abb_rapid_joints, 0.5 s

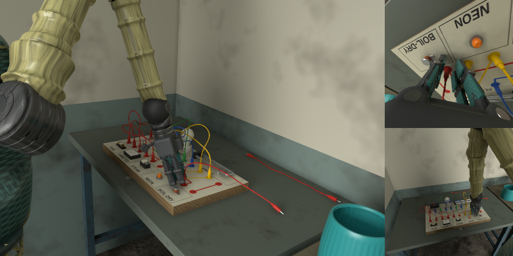R joints 143 -10 -15 140 -15 2 79, 498 -349 59, 11 -29 -95, 93 36 0, 24. Torso joints 574. Base. Camera -362 -818 566, 85 42 -33, 46 -89 5
MoveAbsJ [143.4,-10.4,-14.6,140.0,-14.6,2.2,79.0], vmax, fine, tool0;
g_MoveTo 23.7;
Set_torso [574.0];
Set_base [0.0,0.0,0.0];

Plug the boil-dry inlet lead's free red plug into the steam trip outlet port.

MoveAbsJ [148.5,-5.2,-12.9,140.1,-16.0,-3.6,77.2], vmax, fine, tool0;
